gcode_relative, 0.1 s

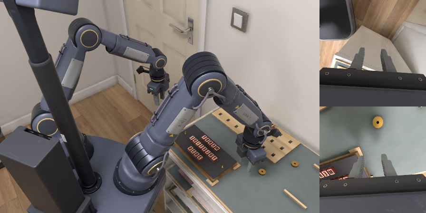R 264 -497 83, 0 0 -100, -70 -71 0, 38. L 451 -64 105, 0 -1 -100, 99 -14 1, 36. Base. Camera -423 -508 984, 65 33 -68, 41 -91 -5

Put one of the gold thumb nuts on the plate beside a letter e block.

T1 G91 G1 X2.8 Y-4.7 Z-0.3 A0.1 B0.1 C7.8 S38.4
T2 G91 G1 X5.1 Y8.8 Z1.4 A0.0 B0.0 C1.8 S36.0
